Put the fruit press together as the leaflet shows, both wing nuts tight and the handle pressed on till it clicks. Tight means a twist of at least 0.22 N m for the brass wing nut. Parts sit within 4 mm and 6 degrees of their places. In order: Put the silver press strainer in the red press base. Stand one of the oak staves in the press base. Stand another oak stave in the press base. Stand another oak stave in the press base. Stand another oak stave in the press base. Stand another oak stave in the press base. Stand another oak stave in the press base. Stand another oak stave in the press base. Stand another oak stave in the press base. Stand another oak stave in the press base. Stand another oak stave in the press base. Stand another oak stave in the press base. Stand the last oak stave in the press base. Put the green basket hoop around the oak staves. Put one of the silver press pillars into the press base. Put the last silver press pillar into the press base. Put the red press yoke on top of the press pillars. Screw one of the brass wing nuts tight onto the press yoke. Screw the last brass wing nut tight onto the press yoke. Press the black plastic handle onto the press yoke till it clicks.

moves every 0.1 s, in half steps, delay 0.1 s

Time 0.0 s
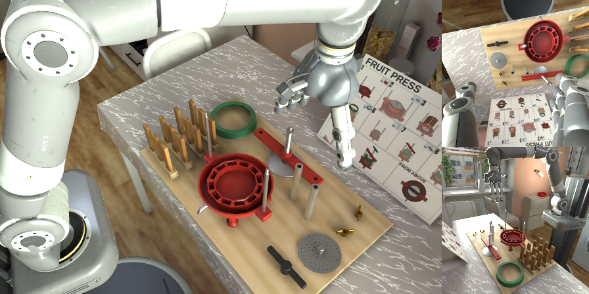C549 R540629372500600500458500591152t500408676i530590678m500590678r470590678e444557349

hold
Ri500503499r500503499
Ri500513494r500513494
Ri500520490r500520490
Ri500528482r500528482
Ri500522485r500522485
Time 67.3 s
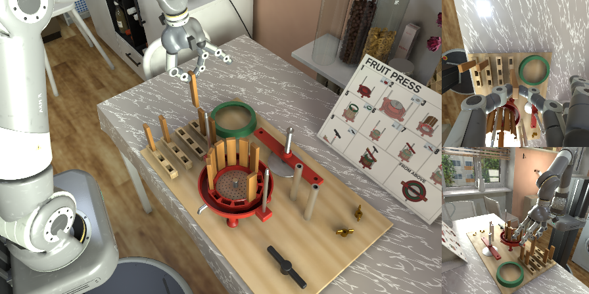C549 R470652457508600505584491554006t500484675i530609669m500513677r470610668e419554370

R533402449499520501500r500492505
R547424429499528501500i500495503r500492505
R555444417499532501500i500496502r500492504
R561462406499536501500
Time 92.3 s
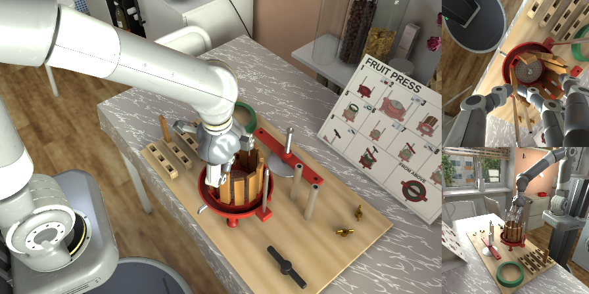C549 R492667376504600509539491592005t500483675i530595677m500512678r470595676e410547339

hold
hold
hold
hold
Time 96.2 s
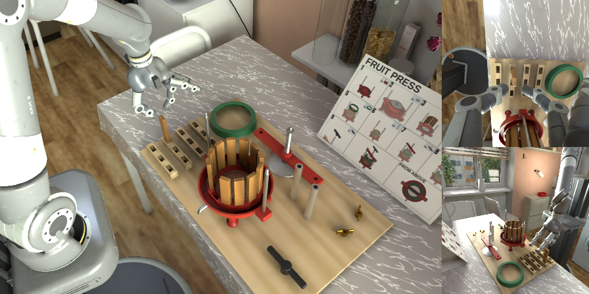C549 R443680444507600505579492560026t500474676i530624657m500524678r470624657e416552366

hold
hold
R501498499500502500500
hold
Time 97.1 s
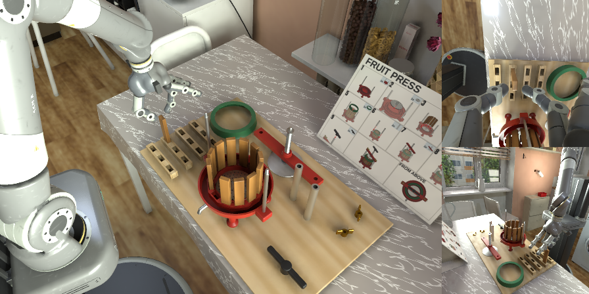C549 R444683444507600505580491560025t500475676i530624657m500523678r470625657e416553367

R501534501
R500524500t500505500m500495500
R499512499t500505500m500495500
Rt500505500m500495500
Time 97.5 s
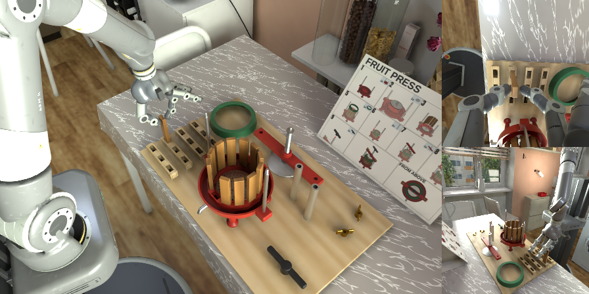C549 R444689444507600505579491561013t500480676i530624657m500517678r470625657e418554370

Rt500505500m500495500
R501494499t500502500m500499500
R501470499t500506498i500498501m500490496r500498502
R501442499t500512494i500495504m500479490r500493506
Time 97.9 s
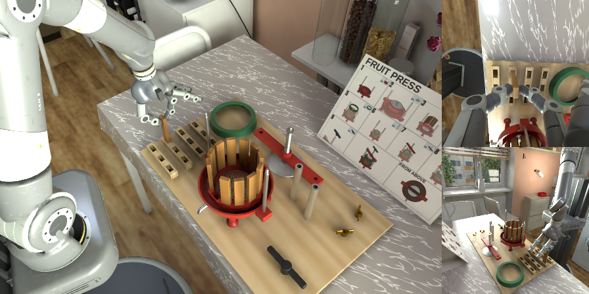C549 R444686444507600505579491561009t500483676i530624658m500515678r470624657e417553369

R503414494t500518491i500493506m500471485
R508398486i500492506m500473486r500492506
R524398467500500500500t500518492i500492506m500472486r500492506
R539406443i500492506r500492506
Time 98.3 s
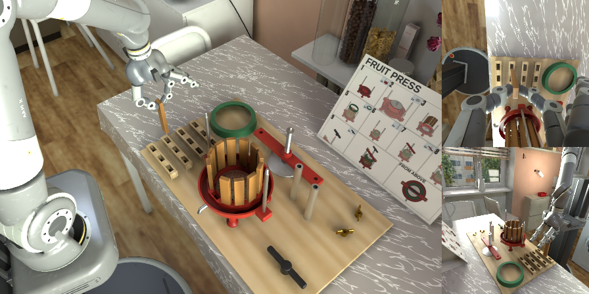C549 R446666440507600506579491561006t500485675i530615665m500513677r470615664e411549355

R550416429i500492505r500492505
R554426421i500492505r500492505
R557434419i500492505r500492505
R558438414i500492505r500492505
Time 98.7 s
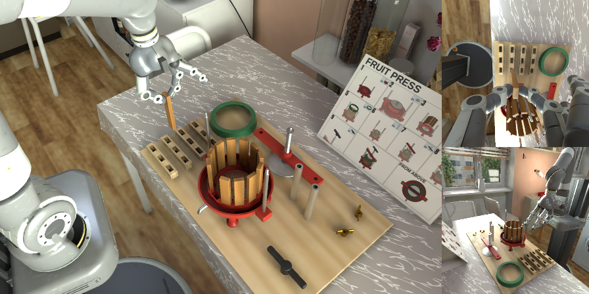C549 R458649424507600507579490561005t500485675i530606671m500513677r470606671e404546340

R559440413i500492505r500492505
R561442411
R562448410
R562456407
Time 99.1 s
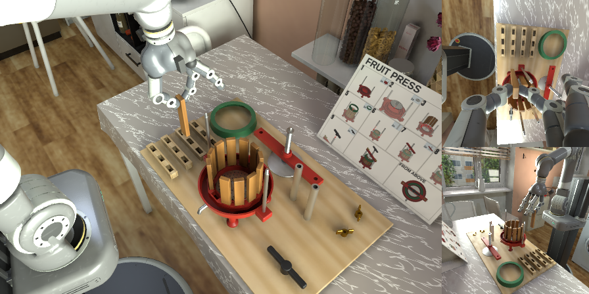C549 R471636404507600507579490561005t500485675i530598675m500513677r470599675e398547331

R564472406
R564492409
R553528426
R536564449
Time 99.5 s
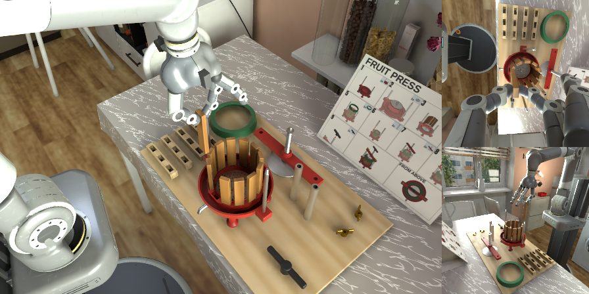C549 R483635385507600506579491561005t500485675i530598676m500513677r470598675e397547329

R517594474
R506610491
R501610499
R500598500
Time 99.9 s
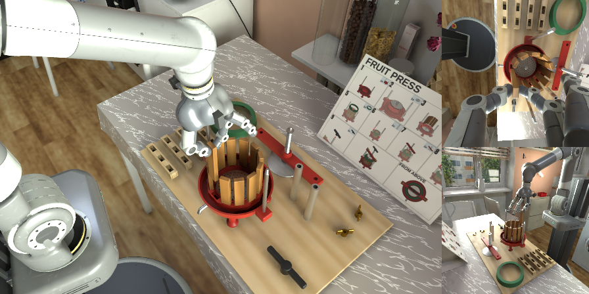C549 R486657382506600505579492561005t500485675i530598676m500513677r470598675e403546334

R497572500
R497548500
R500524500
hold
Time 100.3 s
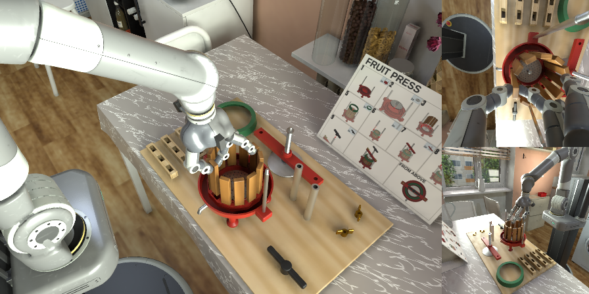C549 R486669382507600505579492561005t500485675i530598676m500513677r470598675e408547338

hold
hold
hold
R497504500501502499500
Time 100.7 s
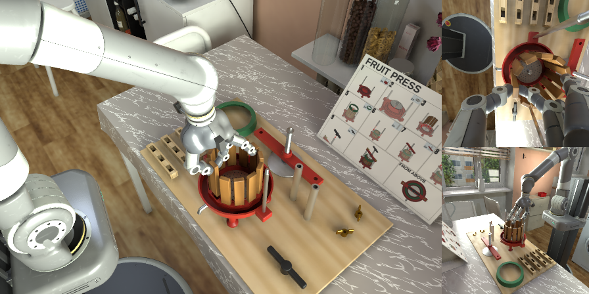C549 R486669382507600505579491561005t500485675i530598676m500513677r470598675e408547338

R496512499
R499522499500500497500
R500530500
R500530500500500500500
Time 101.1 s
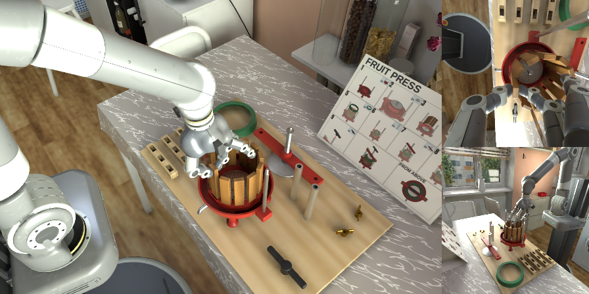C549 R485673381509599506579490560005t500485675i530598676m500513677r470598675e409547339

R500526500
R499516499
hold
hold
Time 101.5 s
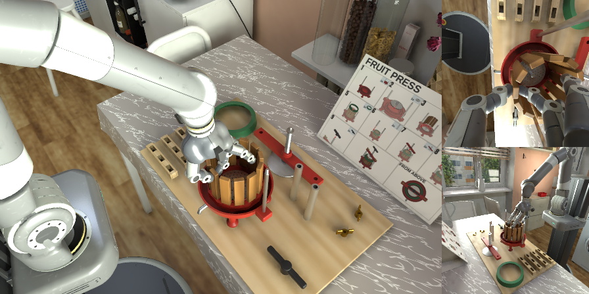C549 R485677381508599506579490560005t500485675i530598676m500513677r470598675e411547341

hold
Rt500513495m500479491
R500498500t500504498m500492497
Rt500499500m500501500
R501492501t500498500m500502500
R501470501t500497500m500503500
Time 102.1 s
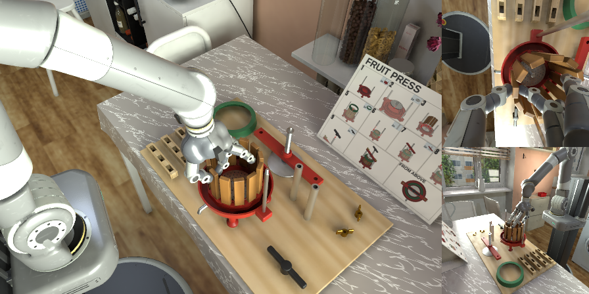C549 R485676381508599506579490560010t500483675i530598676m500516678r470598675e410547340

R503446508501496499500t500496500m500503500
R506440537504484496500t500490500i500513492m500509500r500513492
R514450572506470494500i500520487r500519487
R521474599508458491500i500520487r500520487
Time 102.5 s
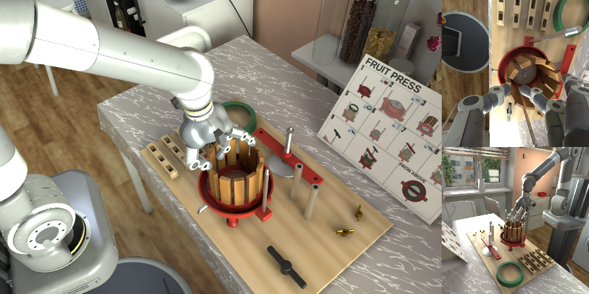C549 R487664390511599510571486569024t500475676i530607670m500522678r470607670e407547338

R526496614513452490500i500515489r500515489
R527510618515450490500i500509493r500509493
R527518618515448493500i500505496r500504496
R526530617517450494500r500505496
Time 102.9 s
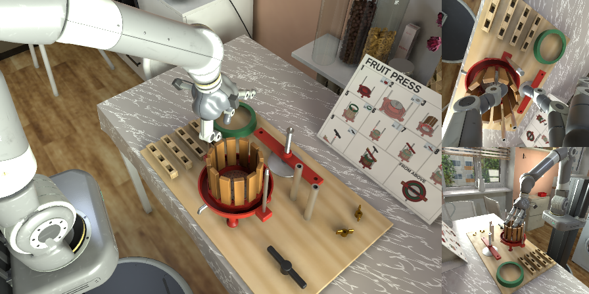C549 R493665416510597523539475589030t500472676i530622659m500525678r470620661e417548349

R524540613518452495500i500502498
R526556603518456495500i500502498r500503497e570534565
R524572593517460497500r500504496
R521592579516466498500i500503497
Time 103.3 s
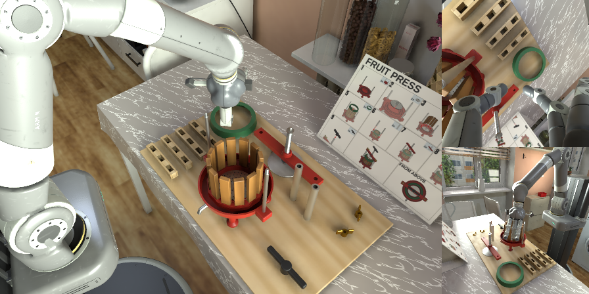C549 R498677440502593536506464593030t500472675i530622659m500525678r470621661e433556364

R516604561513474498500r500503497
R510606538510484498500r500503497
R506600523507492498500i500504496
R504576510504496499500r500503497
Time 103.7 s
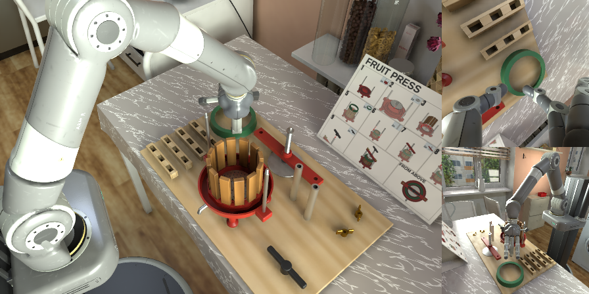C549 R500700450497591541493459591030t500472675i530622659m500525678r470620661e451568373

R501552501
R500526497r500503497
Rr500503497
Rr500506495
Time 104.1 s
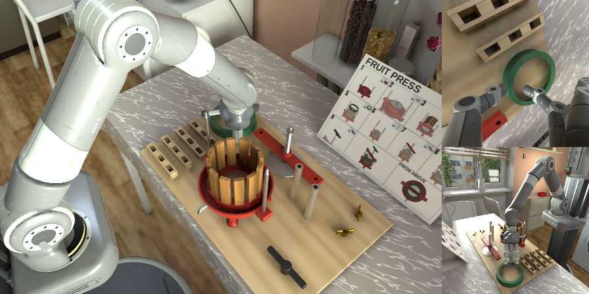C549 R500707450497591542492458590030t500472675i530622659m500525678r470618663e455571374

hold
hold
R500512500t500504500i500503497m500495500
R501524499
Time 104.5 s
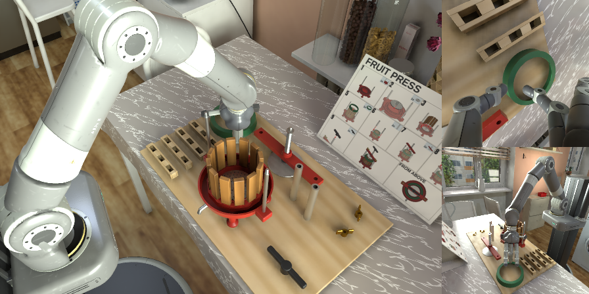C549 R500708450497591542492458590029t500472675i530622659m500525678r470624658e456572374

R501530499m500495500
R500526500t500504500i500503497m500495500
R500518500501500501500t500504500m500495500
R501514499t500499500m500495500
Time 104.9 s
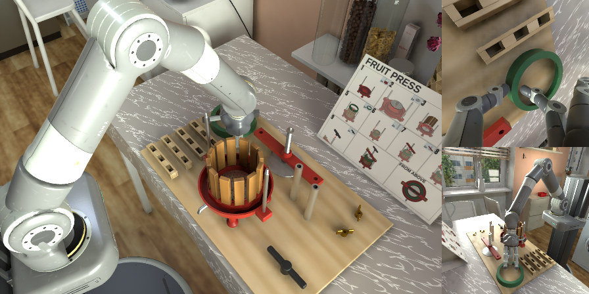C549 R501713450496591542492458590018t500477676i530621660m500518678r470624657e459575374

Rm500495500
Rt500502500m500493498
Rt500513496i500501499m500478490r500497502
Rt500523491i500497503m500465480r500493506
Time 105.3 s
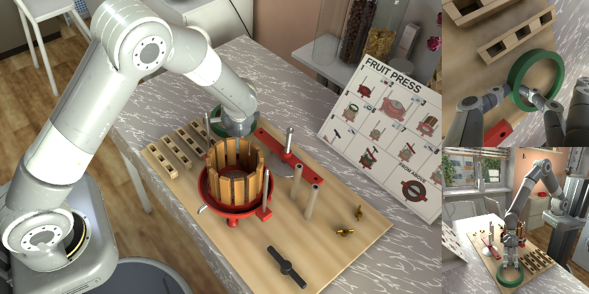C549 R501714450496590542492457590013t500479675i530620661m500515678r470624658e460576374

Rt500526488i500493505m500461476r500492507
Ri500492506m500460476r500492506
R499500501500500500500t500524489i500492506r500492506
R500500500i500492505r500492506
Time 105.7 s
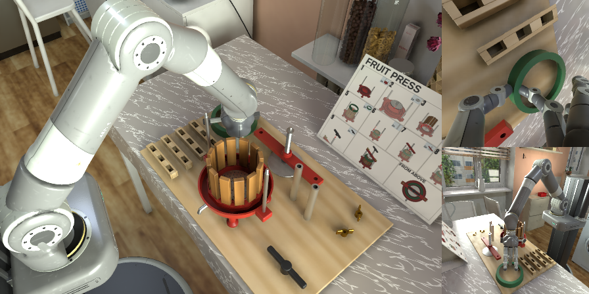C549 R501714450496591542492458590010t500482674i530612667m500515678r470614666e460576375

Ri500493504r500492505
hold
Ri500494503r500497502
R500496500i500493504r500495503
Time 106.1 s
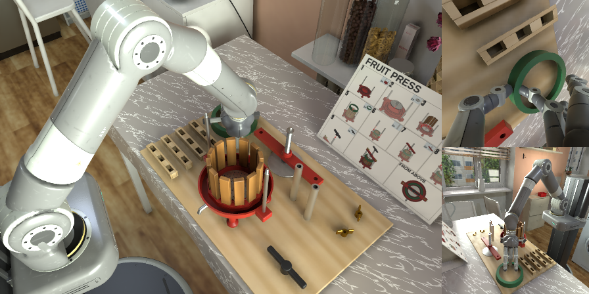C549 R501714450496591542492458590010t500482674i530605671m500515678r470606671e460576375

R503472497e484484496
R507442493i500494503r500497502e470470488
R520416483503498500500i500497501r500498501e466460475
R533402466501494499500e468460464
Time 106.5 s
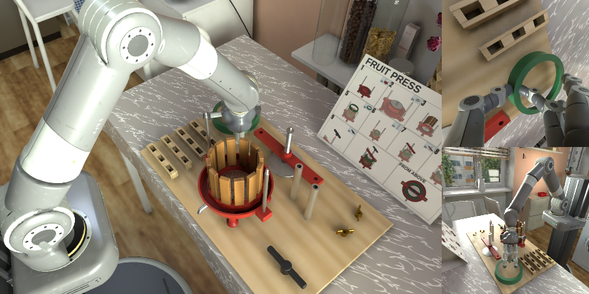C549 R503703448496591542492458590010t500482674i530597676m500515678r470603673e454570373

R546402450500492500500i500498501r500499500
R551410438501494501500
R554418430501492501500i500498501r500498501
R551422421501490501500
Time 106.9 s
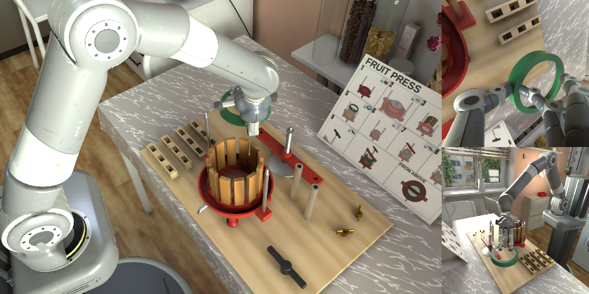C549 R513683435494591541486458590010t500482674i530595676m500515678r470601674e450563363

R543426413501490501500r500497501
R534432408500490500500
R523436402500488500500
R511438399500488503500t500523490r500497501
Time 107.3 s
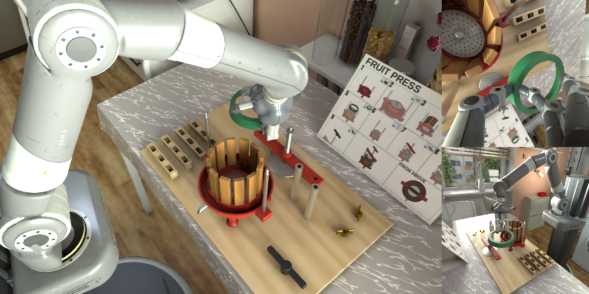C549 R520668415491591541479458588010t500482674i530595677m500515678r470598675e446559353

R497442397500488503500
R483446397500488500500
R467452396500488500500
R456460399500488503500
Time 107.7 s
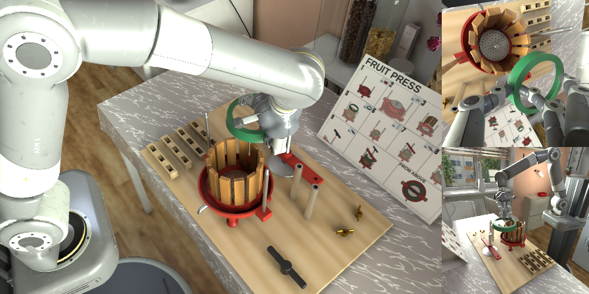C549 R517657392488591539471459586010t500482674i530595677m500515678r470596676e437553344

R452478409500490503500
R452500423500490503500
R465530450
R483552475
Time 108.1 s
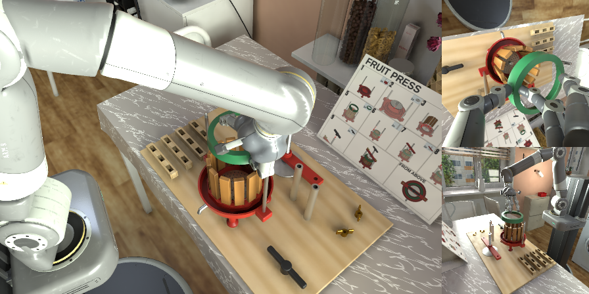C549 R507657376485591539466459584010t500482674i530595677m500515678r470596676e429550339

R494554492
R500540497
R499520499
hold
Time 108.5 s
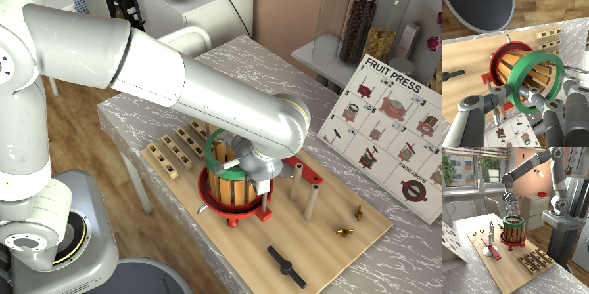C549 R506666375484591538466459585010t500482674i530595677m500515678r470595676e433552339

hold
hold
hold
R497502497503498500500
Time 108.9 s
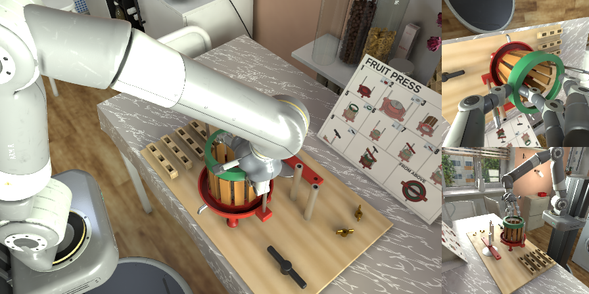C549 R506666375484591538466459585010t500482674i530595677m500515678r470595676e433552339

R496506496506498500500
R497506494507500501500
R497508494m500460475
R496518499
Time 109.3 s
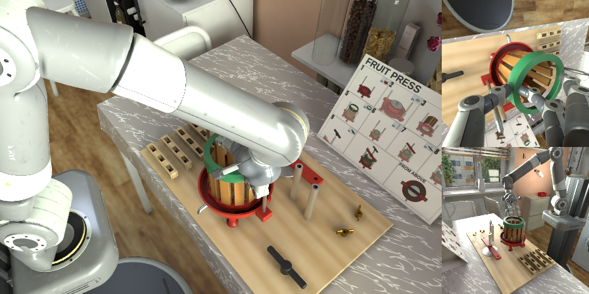C549 R505668374484590540465457583010t500482674i530595677m500515678r470595676e434552339

R497526500
R499530499
R500526497
R500514500
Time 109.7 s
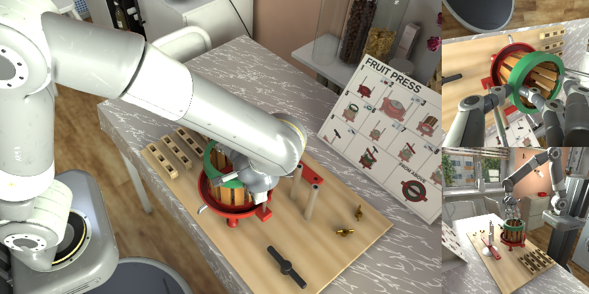C549 R505674374484590540465457583010t500482674i530595677m500515678r470595676e437553339

hold
hold
hold
Rt500512496m500478490
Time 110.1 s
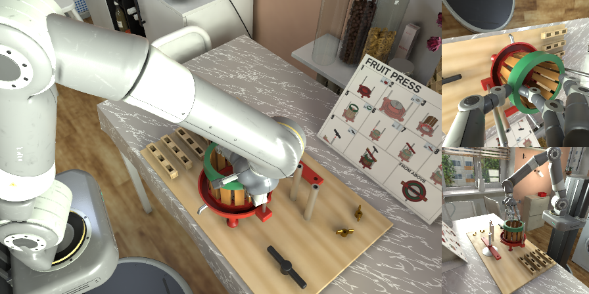C549 R505675374484590540465457583010t500482674i530595677m500515678r470595676e437553339

Rt500500501m500499500
R500496500t500499500m500501500
Rt500498499m500502499
R500496500t500497499m500503499
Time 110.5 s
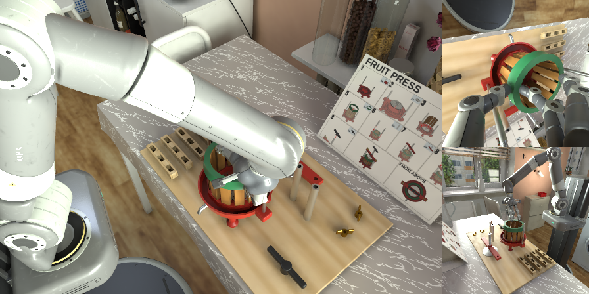C549 R505674374484590541465456583015t500479675i530595677m500518678r470595676e437553339

R499492499t500491500i500509496m500510499r500508496
R499470499t500489501i500517491m500511500r500518490
R500442500t500493501i500521487m500508500r500520488
R506412503499500499500t500498501i500519487r500518488
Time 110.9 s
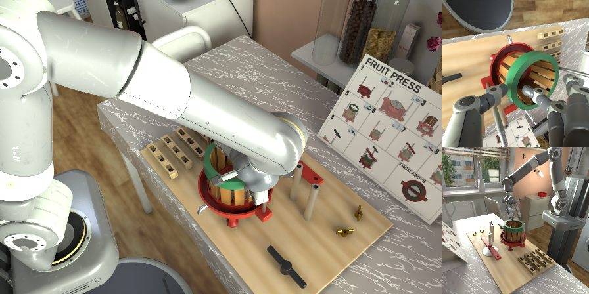C549 R505667374484590541466456583033t500470675i530609669m500527678r470610668e433552338

R510396507497502500500i500513490r500513490
R523400517494504500500i500509492r500509493
R541422526490508499500t500500501i500505495
R564466534484512496500t500499500r500503498
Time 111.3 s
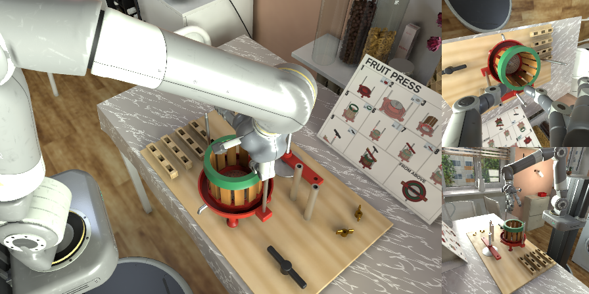C549 R510647377487592537468461586034t500471676i530622659m500528678r470623658e427550339

R578512534483516495500
R585550524480516495500
R586574509480516495500i500501500e573532537
R585584493480518495500
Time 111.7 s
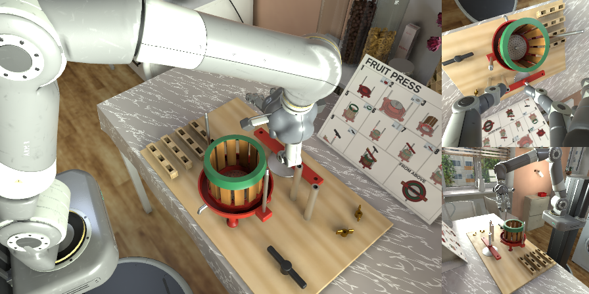C549 R529655381493597524478475594035t500470676i530625657m500528678r470625657e442555345

R579586482480516495500
R570578471482514493500
R560568467484512493500
R545550471489510495500
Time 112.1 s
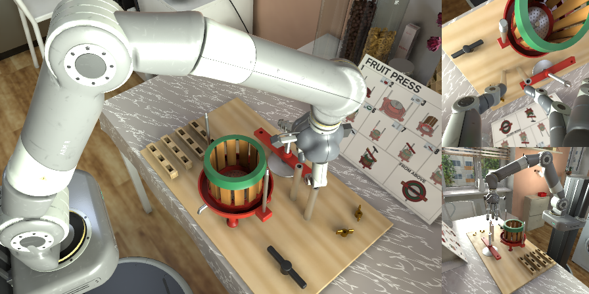C549 R544672376498599511488489599035t500470676i530625657m500528678r470624657e456564351

R529534478493506496500
R514516488
hold
R500500500
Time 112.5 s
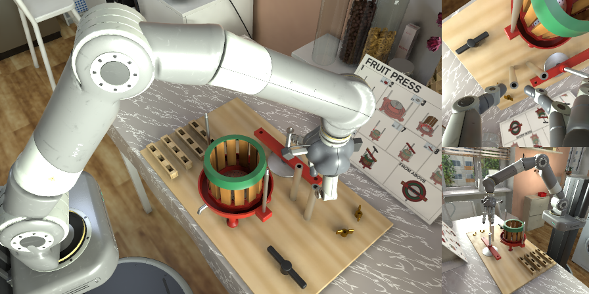C549 R548676373499600508491492599035t500470676i530625657m500528678r470624657e460567352

R500500500500500500500
hold
hold
R499518499t500505500m500496500
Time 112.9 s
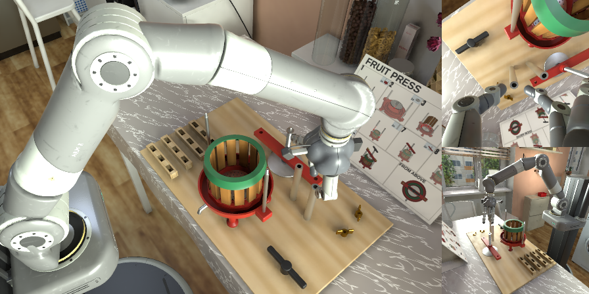C549 R548676373499600508491492599035t500470676i530625657m500528678r470624657e460567352

R499534499
R500536500t500505500m500496500
R500528500t500505500m500496500
Rt500505500m500496500
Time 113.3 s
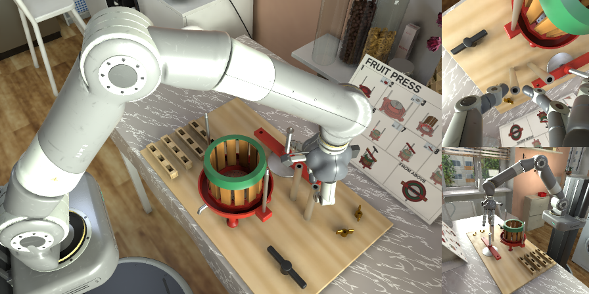C549 R548683373499600508491492599025t500475676i530625657m500524678r470624657e462569352

R500504500499502499500t500505500m500496500
Rt500505500m500496500
R499500501500500500500t500505500m500496500
Rt500505500m500496500
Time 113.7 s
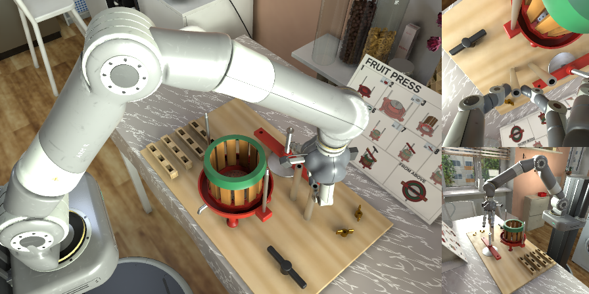C549 R548684373500600508492492599017t500480676i530625657m500520678r470624657e462569353

Rt500503499i500499500m500494498
R500496500t500510496i500496503m500483493r500497503
R500476500t500516492i500493506m500473487r500493506
R501452499t500517492i500492506m500473487r500491507
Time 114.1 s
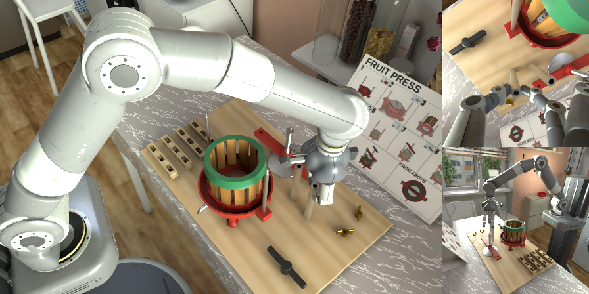C549 R548682373499600508491492599013t500482676i530617663m500518677r470622660e461568352

R499432499t500518492i500494505m500472487r500490508
R496420499i500495503r500493505
R487404499i500498501r500496503
R479390496i500498501
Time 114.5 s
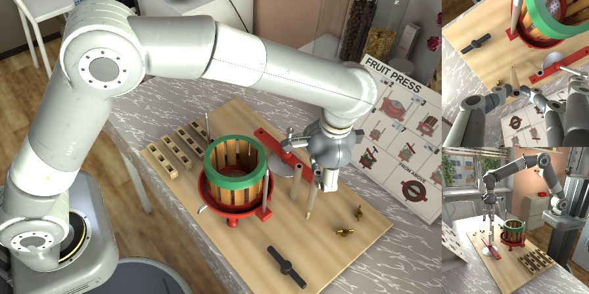C549 R547664372500600508491492599012t500482675i530609669m500518677r470608670e455563350

R466384495499498501500i500494504
R456386494
R446392492500498503500
R439398491
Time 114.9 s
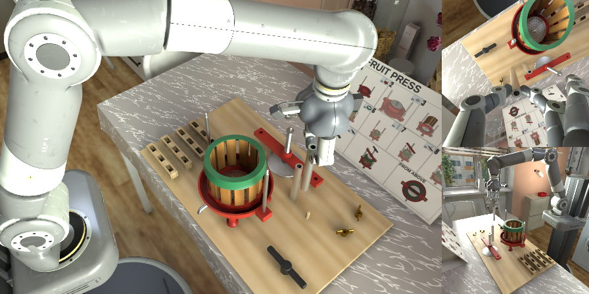C549 R538639371500600508490492599012t500482675i530604673m500518677r470608670e442555347

R433402491500498503500
R428408491
R433424491499498501500
R443444492500496503500
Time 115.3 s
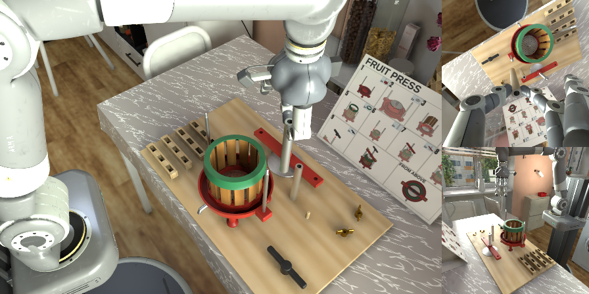C549 R523619369500600508489492599012t500482675i530603673m500518677r470609670e426550343

R462478496
R480508497
R493514499
hold
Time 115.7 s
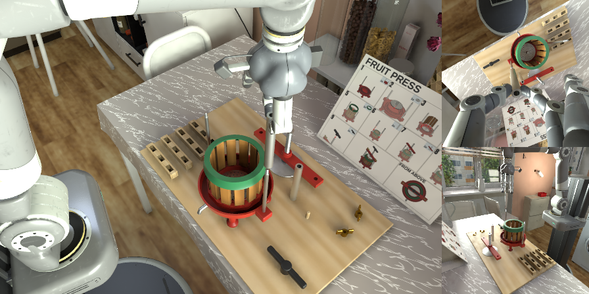C549 R517618368499600508488492599012t500482675i530603673m500518677r470609670e421548341

hold
hold
hold
R499506499
